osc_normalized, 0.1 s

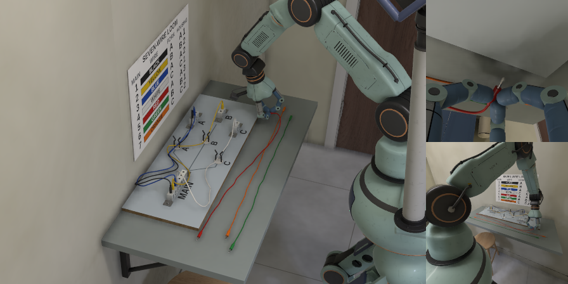R 396 -282 25, -33 -17 -93, -4 -98 19, 4, tips 0 -13 132, 6 5 132, -7 5 133. Base. Camera -15 1445 1254, 26 -75 -61, -94 -35 2

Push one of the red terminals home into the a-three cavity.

[0.015, 0.000, -0.025, -0.004, 0.034, 0.034, 1.00, 0.000, 0.000, 0.000, 0.000, 0.000, 0.000, 0.000, 0.000, 0.000, 0.000, 0.000, 0.000]
